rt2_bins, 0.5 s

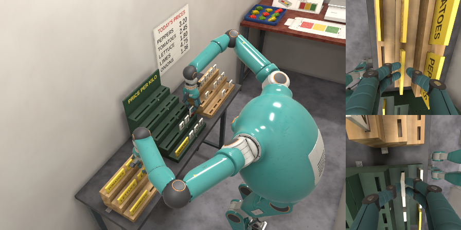R 449 -62 132, 0 -1 -100, -100 1 0, 3, tips 0 -11 145, 12 9 146, -12 9 146. L 451 390 130, 16 0 -99, 99 0 16, 10, tips 0 14 146, 12 -13 147, -12 -12 147. Base. Camera -150 945 1191, 43 -59 -68, -85 -53 -7

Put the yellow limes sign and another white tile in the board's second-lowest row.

0 128 128 128 128 128 128 255 128 128 128 128 128 128 128 128 128 128 128 116 126 129 128 255 128 121 127 128 133 127 128 133 127 128 128 128
